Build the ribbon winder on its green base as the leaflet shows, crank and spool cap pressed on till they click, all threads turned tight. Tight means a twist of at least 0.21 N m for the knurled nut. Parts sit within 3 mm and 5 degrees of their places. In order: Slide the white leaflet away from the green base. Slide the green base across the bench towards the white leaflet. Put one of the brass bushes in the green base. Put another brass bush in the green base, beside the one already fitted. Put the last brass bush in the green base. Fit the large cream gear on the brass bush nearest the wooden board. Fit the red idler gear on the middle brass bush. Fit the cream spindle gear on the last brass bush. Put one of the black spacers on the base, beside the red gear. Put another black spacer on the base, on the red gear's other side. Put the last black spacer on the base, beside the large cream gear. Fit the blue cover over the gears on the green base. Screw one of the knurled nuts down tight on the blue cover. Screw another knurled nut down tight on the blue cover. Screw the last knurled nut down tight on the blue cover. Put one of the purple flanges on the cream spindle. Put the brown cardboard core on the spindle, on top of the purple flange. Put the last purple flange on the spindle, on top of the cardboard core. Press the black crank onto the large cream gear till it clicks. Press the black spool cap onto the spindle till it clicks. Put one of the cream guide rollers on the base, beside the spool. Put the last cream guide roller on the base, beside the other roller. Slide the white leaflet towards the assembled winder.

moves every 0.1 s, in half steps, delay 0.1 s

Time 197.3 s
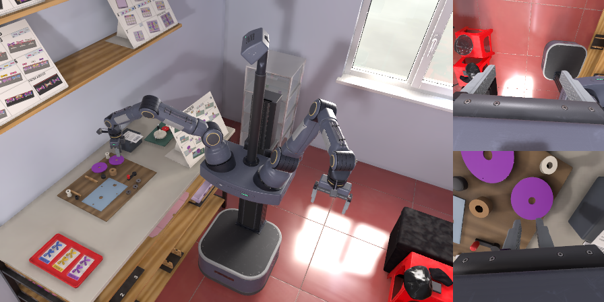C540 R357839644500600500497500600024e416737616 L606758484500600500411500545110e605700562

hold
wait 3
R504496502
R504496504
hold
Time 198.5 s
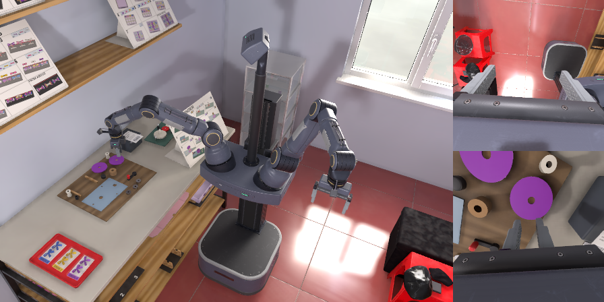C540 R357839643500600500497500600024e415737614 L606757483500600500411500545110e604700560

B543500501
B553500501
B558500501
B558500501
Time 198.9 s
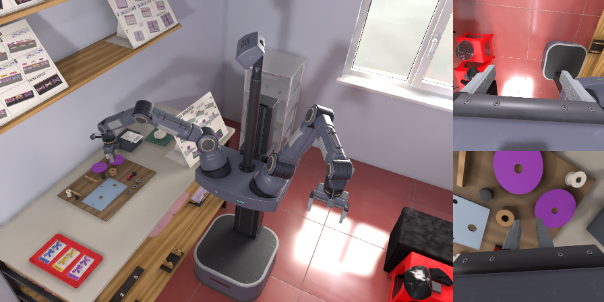C540 R349839626500600500497500600024e406737595 L598757466500600500410500544110e595700541

B554500501
B547500501
B534501501
B519501501
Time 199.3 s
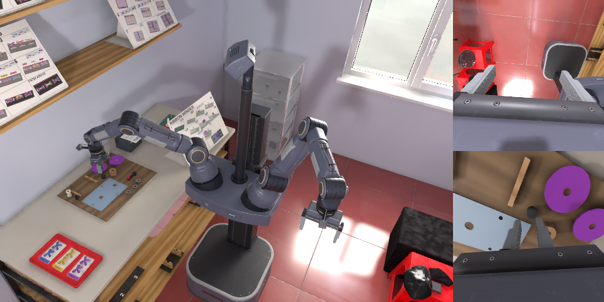C540 R338839604500600500497500600024e397737577 L587758445500600501410500544110e586700524

hold
hold
hold
hold
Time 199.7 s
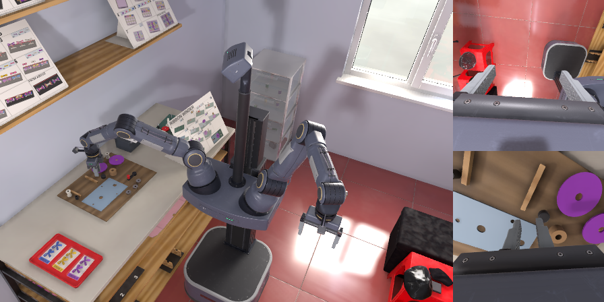C540 R338839604500600500497500600024e397737575 L588757445500600500410500544110e586700523

hold
hold
hold
R493502486500486500506
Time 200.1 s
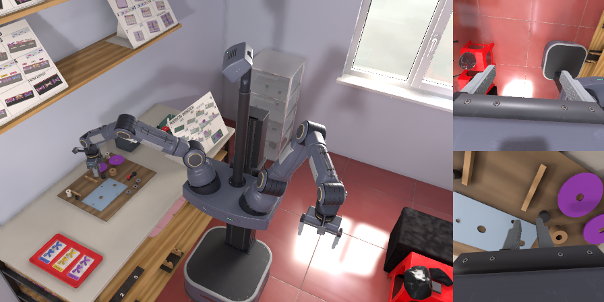C540 R338839603500600500496500600024e397737575 L587757444500600500410500544110e586700522

R482504467500470500500
R470508450500454500500
R464510442500446500500
R461510437500440500500
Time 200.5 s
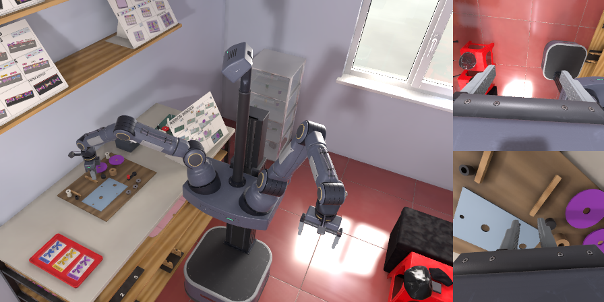C540 R332841594500600500467500594030e395741573 L587758444500600500410500544110e586700522

R461510437500440500500
R461510435500440500500
R461512437500442502500
R466510444498448502500
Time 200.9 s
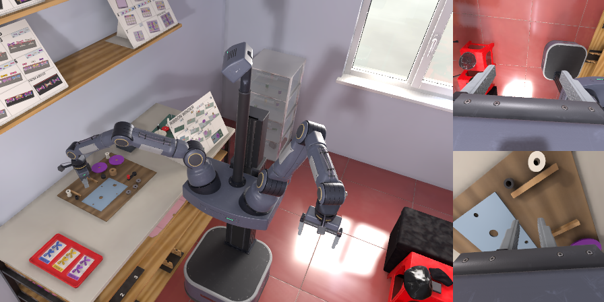C540 R324843582500600501434500575030e392748570 L587758444500600500410500544110e586700522

R470508450498452500500
R477504464500464500500
R484502475500476500500
R493500488500488502500
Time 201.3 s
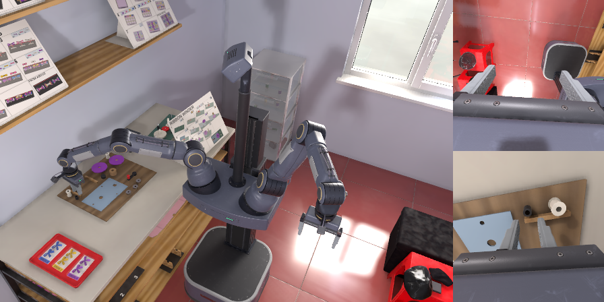C540 R318845572500600500414500551030e390755569 L587758444500600500410500544110e586700523

hold
hold
hold
R500512500500500500494
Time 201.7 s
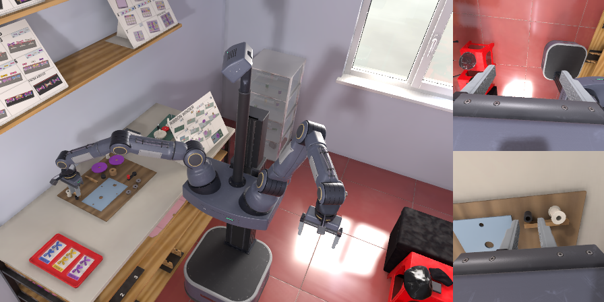C540 R318845571500600500412499548030e390755568 L587758444500600500410500544110e586700523

R500526498
R502534498
R502528500498500500500
R502516500
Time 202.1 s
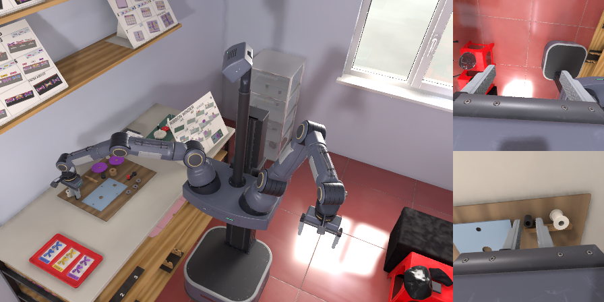C540 R318851571500600500412500548024e388759568 L587758444500600500410500544110e586700523

hold
R502498500
R502496500500500500484
hold
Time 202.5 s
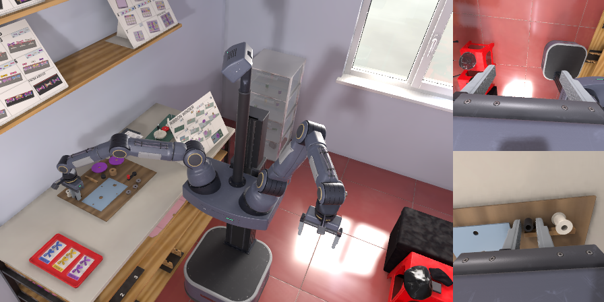C540 R318852571500600500412500548024e388760568 L587758444500600500410500544110e586700523

hold
hold
hold
R502498502
hold
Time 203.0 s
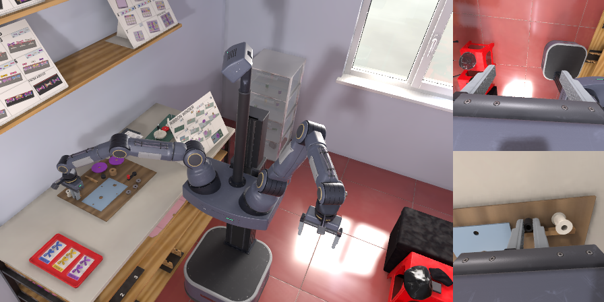C540 R318852571500600500412500548014e388760568 L587758444500600500410500544110e586700523

hold
R502474502
R504450504
R515436513
R526444526500504500500
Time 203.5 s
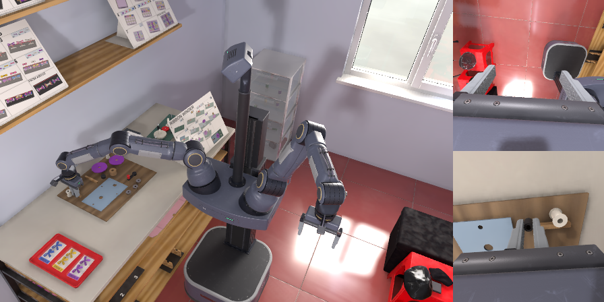C540 R319844572500600500412500548014e390753569 L587758444500600500410500544110e586700523

R533462534500522500500e520448501
R539482539500544498500
R554494556500558498500
R567496571500560500500
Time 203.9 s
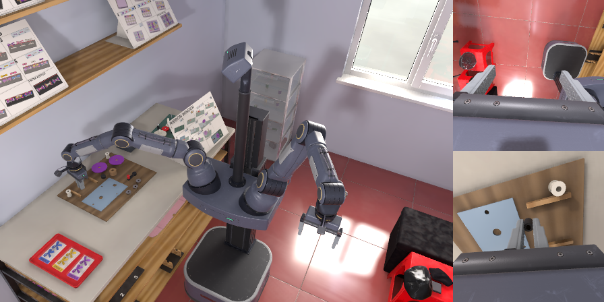C540 R327840580500600500428500569014e394742570 L587758444500600500410500544110e586700523

R578494583500562500500
R580494582500564500500
R582494584500566498500
R580494582500564498500
